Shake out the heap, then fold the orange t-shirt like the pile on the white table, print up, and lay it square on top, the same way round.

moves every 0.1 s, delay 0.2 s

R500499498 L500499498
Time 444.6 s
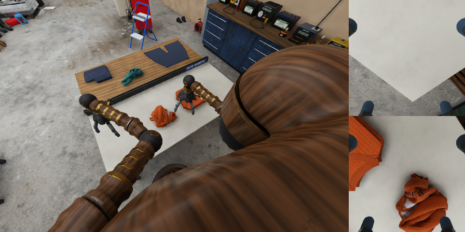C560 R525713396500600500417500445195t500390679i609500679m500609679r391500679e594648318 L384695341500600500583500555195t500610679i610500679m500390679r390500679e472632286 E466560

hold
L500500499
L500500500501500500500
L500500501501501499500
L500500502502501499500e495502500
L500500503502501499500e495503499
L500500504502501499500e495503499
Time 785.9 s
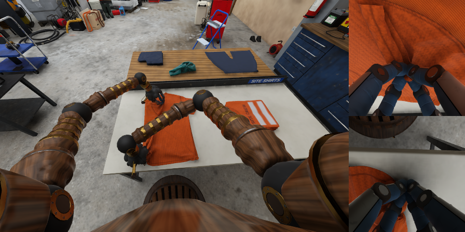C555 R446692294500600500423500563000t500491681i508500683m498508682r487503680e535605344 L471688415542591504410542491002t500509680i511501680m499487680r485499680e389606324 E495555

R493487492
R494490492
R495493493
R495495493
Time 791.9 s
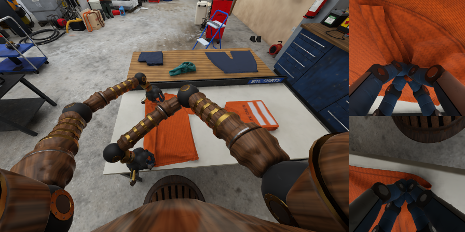C555 R464689288542591504429530564000t500491681i508500683m498507682r486501680e517598341 L472689415542591504410542491002t500509680i511501680m499487680r485499680e389607324 E495555

hold
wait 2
R502499499t500532476i453500464m502457464r542499467 L502499499t500471478i460499466m501541467r542501467
R504499499t500514488i475500482m502480485r523499483 L504499499t500488489i480499483m501522483r523501483
R504500500t500492497i506500496m502507494r499499495 L505499499t500510499i505499496m501497496r500501495
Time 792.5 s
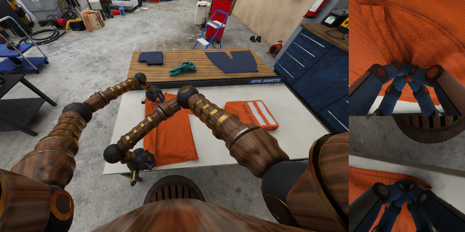C555 R464689288542591504429530564000t500491681i508500683m498507682r486501680e517598341 L472689415542591504410542491002t500509680i511501680m499487680r485499680e389607324 E495555

R504500500t500485499i517500498m502521500r489499499 Lt500513499i514498499m501488500r491501499
Rt500484499i520500500m502518500r488499500 L502499499t500516500i515497500m500486501r489500500
R502499499t500498500i503500499m501503501r498500502 L502498499t500506501i507499502m500493502r495500502
R501496499500500503500t500501500i501500499m500500499r499500501 L502495499500500503500t500504501i505500501m500495501r495500501
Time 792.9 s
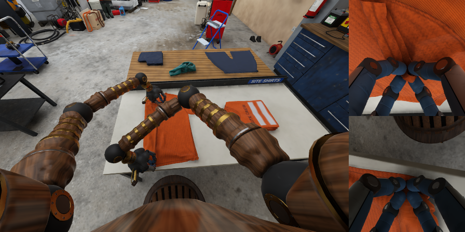C555 R465689288542591504429530564026t500477679i521500680m500522680r478500678e518598342 L473689415542591504410542491024t500522678i521500678m500479678r478500678e389607324 E495555

R501491500500500506500t500496500i504500498m500504499r495500500 L501492499499500506500t500505501i506500501m500494501r494500501
R501486500500500507500t500492500i509500499m500509499r492500500 L501488499499500507500m500494500r494500500
R500483501499500507500t500493500 L500484499499500507500
R499482501499500507500e515489509 L498482499499500507500i501500500
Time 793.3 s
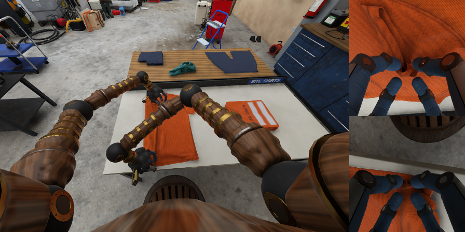C555 R465686288536593504427525564033t500473679i525500678m500526679r474500679e522596344 L473686415536593503407536491037t500529679i529500679m500472679r472500679e391603326 E495555

R500483502499500507500 L497482498499500507500
R504483505499497506500 L495481494500500508500
R509483509498494507500 L493480490499500509500e498479506
R516483516498493507500 L489479482499500509500e493479504
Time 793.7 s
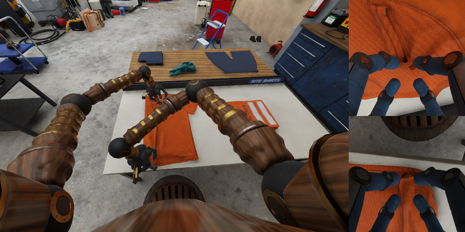C555 R464679290526597503424519562040t500470679i529500679m500530679r471500679e529592347 L471678414525597503404525490040t500530679i530500679m500470679r470500679e391596329 E495555

R523483523498494507500 L485479476499501509500e487481499
R527483527498494507500 L481479472498501509500e484482496
R530483531499493507500 L480481469498500509500e484483495
R533485533499493507500 L481484467498500510500e486485495
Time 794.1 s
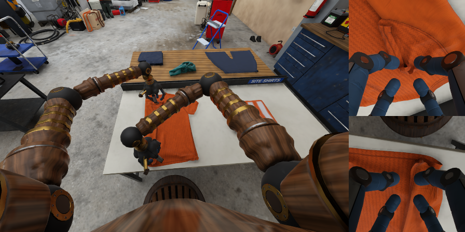C555 R472671300514599502416511554040t500470679i530500679m500530679r471500679e549586353 L463669405512599502401512490040t500530679i530500679m500470679r470500679e383587328 E495555

R534487534498493506500 L483487467498500509500e487486495
R533490532498494506500 L486491469498497505500e485492492
R532492531499494506500 L486493471499495502500e482497488
R530495528499493504500 L486494469499494501500e480499485
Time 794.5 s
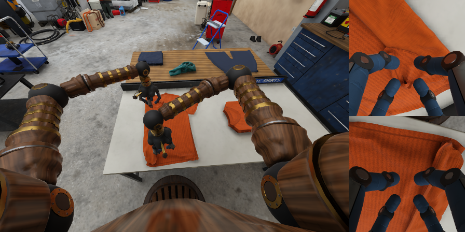C555 R484666313505600501411504545040t500470679i530500679m500530679r471500679e571580354 L456664393501600501401501489040t500530679i530500679m500470679r470500679e377581326 E495555

R528497527500493501500 L487494468499493500500e480500484
R527497526500493500500 L488495468499493500500
R527497526500493500500 L488496467499494500500
R528498527501492499500e531486489 L489496466499494500500
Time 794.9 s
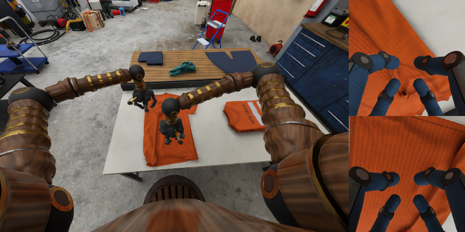C555 R499664327499600499406500534040t500470679i530500679m500530679r470500679e599573348 L449661378500600501402500478040t500530679i530500679m500470679r470500679e365580317 E495555

R529498526501492499500e529486488 L489496466499494500500
R529497526500493500500e527486487 L490496465499493500500
R530498526500493500500 L490497464499493500500e483502481
R530498526501493500500 L491498463499494500500e483501480
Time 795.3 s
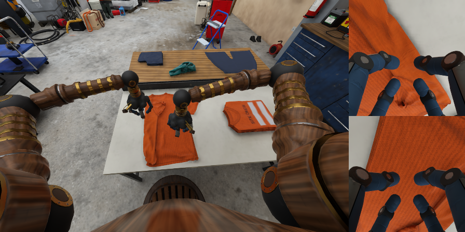C555 R511663339500600499403500523040t500470679i530500679m500530679r470500679e612567342 L444660363500600501405500469040t500530679i530500679m500470679r470500679e356581308 E495555

R530498526501493500500 L491497463499494500500e485501480
R531499526500493499500 L492499461499494500500e485503479
R531498526500492499500 L493498464499494500500
R531499527501492500500 L496499477499496500500
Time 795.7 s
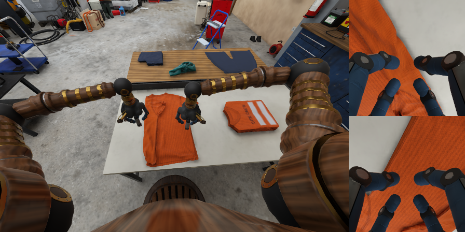C555 R524663351500600499401500512040t500470679i530500679m500530679r470500679e623562335 L439660347500600501408500460040t500530679i530500679m500470679r470500679e348581298 E495555

R531499526501493500500
R533499526500493500500
R533499527500493500500
R533499527501493500500e512494489
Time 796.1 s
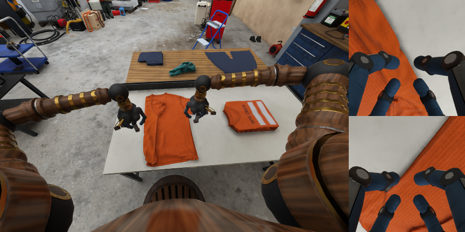C555 R538662363500600499400500500040t500470679i530500679m500530679r470500679e632560329 L438660342500600500410500456040t500530679i530500679m500470679r470500679e346582294 E495555

R530499524501493499500
R519499514
R506500503500499500500
hold
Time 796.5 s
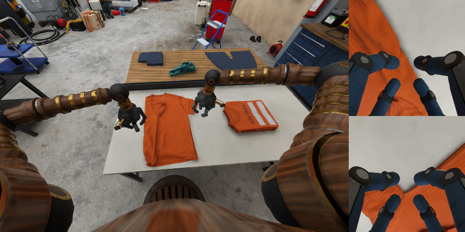C555 R550663373500600500400500491040t500470679i530500679m500530679r470500679e636559324 L438660342500600500410500457040t500530679i530500679m500470679r470500679e346582294 E495555

hold
hold
hold
hold
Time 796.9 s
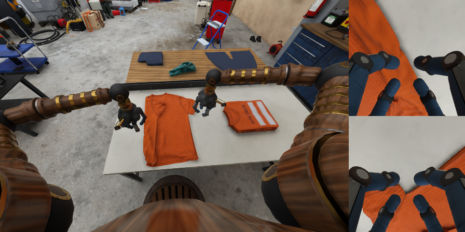C555 R550663373500600500400500490040t500470679i530500679m500530679r470500679e637559324 L438660342500600500410500457040t500530679i530500679m500470679r470500679e346582295 E495555

R499499498 L499500499
hold
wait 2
R503502511 L503504520t500505500i505500500m500495500r495500500
R505506522 L505510541t500508500i508500500m500493500r493500500
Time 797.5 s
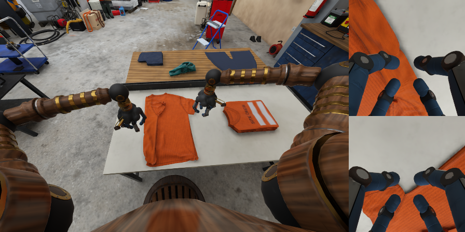C555 R550663373500600500400500490040t500470679i530500679m500530679r470500679e637559324 L438660342500600500410500457040t500530679i530500679m500470679r470500679e346582294 E495555

R505508527 L506513549500499500500
R505508527 L507512547r496500500e521504526
R504506524e489505510 L507511543501499500500e522503526
R503506521 L507511541m500499500e522504524
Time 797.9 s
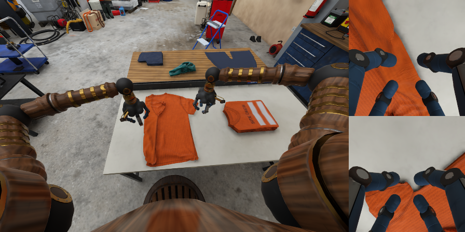C555 R552666383500600499400500490040t500470679i530500679m500530679r470500679e634562326 L440665361500600498410499456054t500537679i537500679m500464679r464500679e354584304 E495555

R502505521 L507512539502499500500
R501506521 L508512537
R501507520 L508513534
R501507519 L508513532501499500500
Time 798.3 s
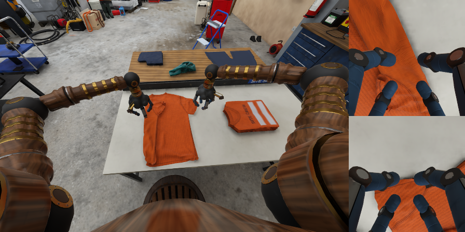C555 R553669394500600499400500490040t500470679i530500679m500530679r470500679e629564330 L444670378500600499411499455055t500538679i538500679m500463679r463500679e363586314 E495555

R500506518 L508513529e524506518
R499506517 L509513526e523506516
R498506516 L509514524e522507514
R498506515 L509516522e523508514
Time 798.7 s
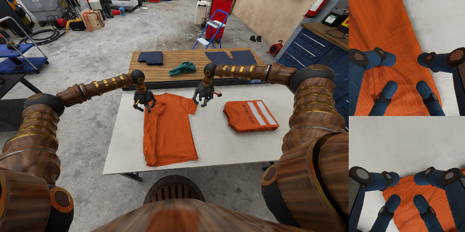C555 R553672402500600499400500491040t500470679i530500679m500530679r470500679e625568333 L447677391500600498411499454055t500538679i538500679m500463679r463500679e373589321 E495555

R498506514 L508517521e524510513
R497506513 L508518520e524510512
R497506513 L509517518e524510511
R497506512 L510515515e523508510
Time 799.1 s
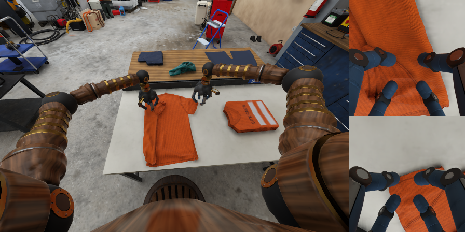C555 R553675409500600499400500490040t500470679i530500679m500530679r470500679e620571336 L451684401500600499411499454055t500538679i538500679m500463679r463500679e382592326 E495555

R496506511 L511511511
R496505509 L513508507
R497502505 L515504502
L517501497
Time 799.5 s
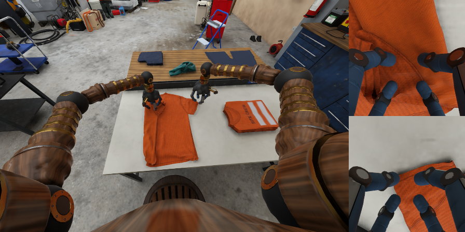C555 R551679414500600499400499490040t500470679i530500679m500530679r470500679e616574339 L456690407500600499411499454055t500538679i538500679m500463679r463500679e390595329 E495555

L519500494501499500500
R499499498 L521500492
L522500492e514501506
L521500492e514500506
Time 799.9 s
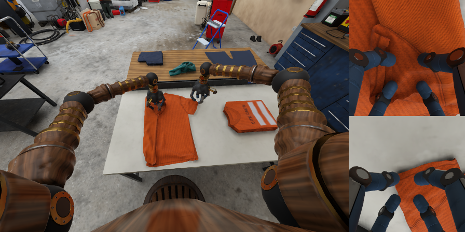C555 R551679415500600500400500491040t500470679i530500679m500530679r470500679e615574339 L465691405500600500412500453055t500538679i538500679m500463679r463500679e395597331 E495555

L522499492e515501506
L522499492
L523500493
L524500493
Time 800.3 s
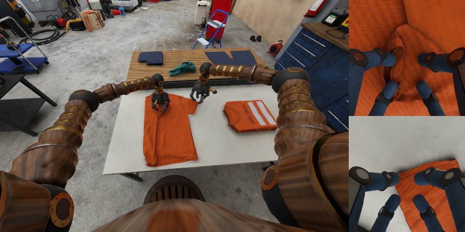C555 R551679415500600500400500490040t500470679i530500679m500530679r470500679e615574339 L475691402500600500412500453055t500538679i538500679m500463679r463500679e399596333 E495555

L523499493
L521499492
L517500491
L513499489t500496500i497500500m500503500r503500500e509499503
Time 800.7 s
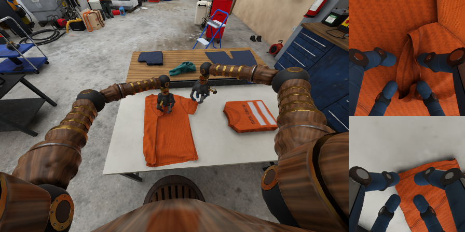C555 R551679415500600500400500490040t500470679i530500679m500530679r470500679e615574339 L485691399500600500412500453055t500538679i538500679m500463679r463500679e406598335 E495555

L509495488t500494500i495500500m500505500r505500500
L507489487t500494500i495500500
L506483485t500496500i494500500m500505500r505500500
L505479484t500493497i491500496m500509497r509500497
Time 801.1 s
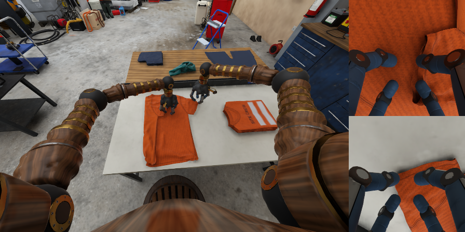C555 R551679415500600500400500491040t500470679i530500679m500530679r470500679e615574339 L489690395500600500412500453047t500533679i534500679m500466679r466500679e407597335 E495555

L504478482t500483492i477500489m500523489r523500489
L503479480t500501501i500500501m500500501r500500501
L501482477t500507503i507500504m500493504r493500504e492492500
L500485475499501500500t500509504
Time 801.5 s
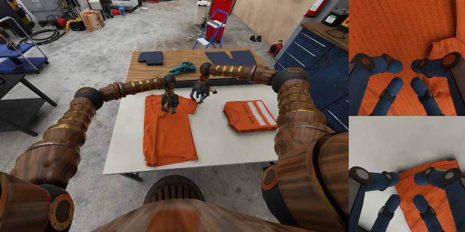C555 R551679415500600500400500490040t500470679i530500679m500530679r470500679e615574339 L492681387500600500412500453020t500521675i519500674m500481673r481500673e402594335 E495555

L498486472499502500500
L496486468
L494487464
L493488462500501500500e484497494
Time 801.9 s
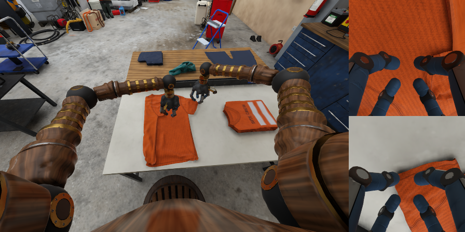C555 R551679415500600500400500490040t500470679i530500679m500530679r470500679e615574339 L492674375500600500411500455039t500530679i529500679m500471679r471500679e396591333 E495555

L491489459e483496493
L490489457499501500500e483498492
L489490454e482501490
L488492455499501500500e483502490
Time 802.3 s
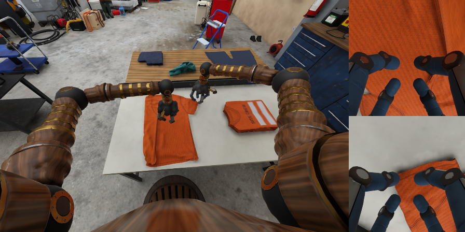C555 R551679415500600500400500491040t500470679i530500679m500530679r470500679e615574339 L489670360500600501410501455040t500530679i529500679m500471679r471500679e390590331 E495555

L492495471
hold
L500500499
hold
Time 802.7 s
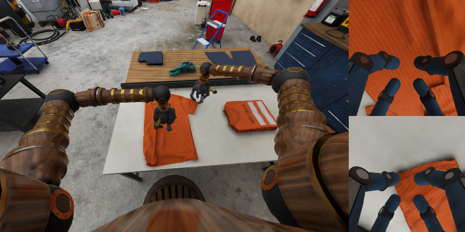C555 R551678415500600500400500490040t500470679i530500679m500530679r470500679e615574339 L485667346500600501410501456040t500530679i529500679m500471679r471500679e383590327 E495555

L502500497
R499498499 L512501486
R499499500 L523502475
L529504470
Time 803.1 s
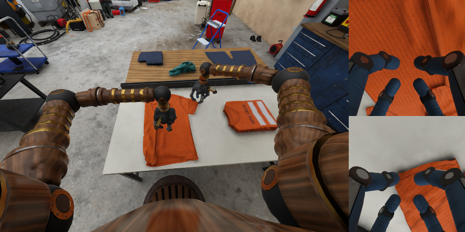C555 R551679415500600500400500490040t500470679i530500679m500530679r470500679e615574339 L486667345500600500410500456040t500530679i529500679m500471679r470500679e383590327 E495555

R499501500 L529505470e528507511
R499502500 L528506471e528507510
R499502500 L527506472
R498502500 L526507473
